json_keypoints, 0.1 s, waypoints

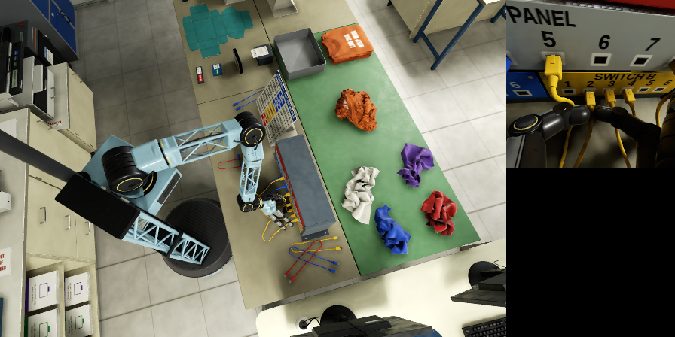R 379 -542 41, 44 -67 -60, -80 -59 7, 3, tips 0 -13 155, 30 124 158, 0 13 160, -30 125 157. Camera -26 -639 1659, 30 22 -93, 48 -88 -5
{"arm": {"points": [326.2, -461.7, 113.3, 388.5, -534.9, 40.5, 369.8, -548.6, 42.1], "thumb": [0.0, -13.1, 155.3], "index": [30.3, 123.5, 158.0], "middle": [0.0, 13.4, 159.6], "ring": [-30.3, 125.0, 156.5]}}

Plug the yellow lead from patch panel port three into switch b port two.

{"arm": {"points": [332.2, -472.0, 111.9, 396.3, -543.7, 39.1, 375.9, -559.1, 40.8], "thumb": [0.0, -14.9, 158.5], "index": [30.3, 123.7, 157.4], "middle": [0.0, 11.5, 159.2], "ring": [-30.3, 123.6, 157.9]}}
